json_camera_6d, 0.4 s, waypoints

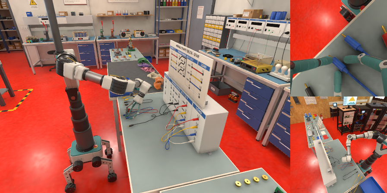R -142 171 1376, -51 86 9, 68 34 65, 26, tips 0 -20 200, 18 8 199, -17 8 199. Base. Camera 1619, -1 -88 -48
{"arm": {"position": [-0.142, 0.171, 1.376], "rotation": [-0.528, -0.394, 0.752, 0.679, 0.336, 0.653], "gripper": 0.026, "thumb": [0.000, -0.020, 0.200], "index": [0.018, 0.008, 0.199], "middle": [-0.017, 0.008, 0.199]}, "base": [0.000, 0.000, 0.000]}

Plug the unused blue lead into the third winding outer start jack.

{"arm": {"position": [-0.143, 0.173, 1.376], "rotation": [-0.528, -0.394, 0.752, 0.679, 0.337, 0.653], "gripper": 0.014, "thumb": [0.000, -0.021, 0.200], "index": [-0.009, -0.005, 0.188], "middle": [0.009, -0.005, 0.188]}, "base": [0.000, 0.000, 0.000]}
